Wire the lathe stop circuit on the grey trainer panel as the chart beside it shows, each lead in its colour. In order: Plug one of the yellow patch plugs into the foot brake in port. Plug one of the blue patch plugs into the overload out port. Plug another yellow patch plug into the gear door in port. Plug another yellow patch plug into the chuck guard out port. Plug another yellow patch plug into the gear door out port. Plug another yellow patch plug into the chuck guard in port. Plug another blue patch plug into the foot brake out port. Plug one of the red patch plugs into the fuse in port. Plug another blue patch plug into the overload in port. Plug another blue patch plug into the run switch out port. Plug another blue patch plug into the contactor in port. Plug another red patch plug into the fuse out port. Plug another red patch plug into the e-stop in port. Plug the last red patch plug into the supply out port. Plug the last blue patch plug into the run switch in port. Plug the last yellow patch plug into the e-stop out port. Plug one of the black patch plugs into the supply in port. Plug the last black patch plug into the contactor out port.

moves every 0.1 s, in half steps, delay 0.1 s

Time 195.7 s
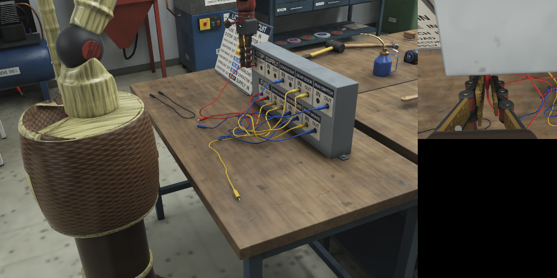C528 R533629653499600500538500408010e469505589

hold
R504494499503500497500
hold
hold
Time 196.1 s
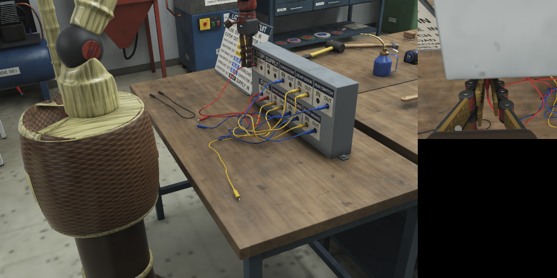C528 R534629653500600500538500408010e469505589

R506492500
R514492502501500496500
R519492506
R523492507
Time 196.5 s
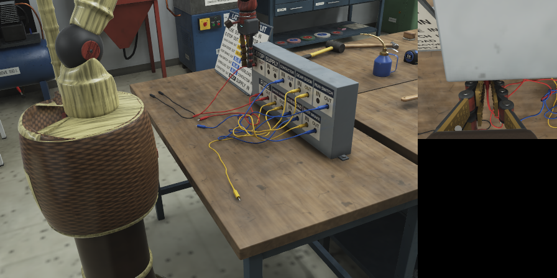C528 R534629654500600500538500408010e470506590

R523492507
hold
R508492501
R503494499
